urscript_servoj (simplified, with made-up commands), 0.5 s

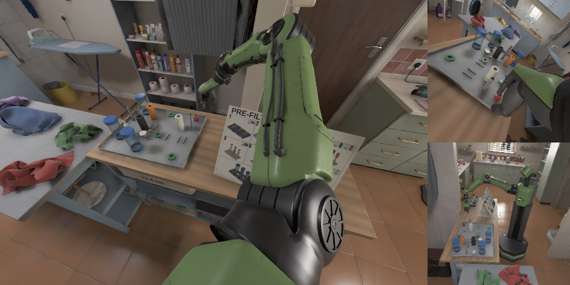R joints -46 124 66 47 100, 533 -499 152, -3 0 -100, 85 53 -3, 15, tips 15 25 124, 15 67 125, 6 44 75, -10 40 66. Torso joints 634. Base. Head -49 48. Camera 103 -59 567, 44 -50 -75, -75 -66 0
servoj([-0.7982, 2.1728, 1.1461, 0.8260, 1.7523])
rq_move(215)
set_thumb([0.015, 0.025, 0.124])
set_index([0.015, 0.067, 0.125])
set_middle([0.006, 0.044, 0.075])
set_ring([-0.010, 0.040, 0.066])
set_torso([0.634])
set_base([0.000, 0.000, 0.0000])
set_head([-0.8502, 0.8446])

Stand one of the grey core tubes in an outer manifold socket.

servoj([-0.7999, 2.1673, 1.1347, 0.8371, 1.7474])
set_thumb([0.015, 0.026, 0.124])
set_index([0.015, 0.068, 0.125])
set_base([0.000, 0.000, 0.0941])
set_head([-0.8491, 0.8446])
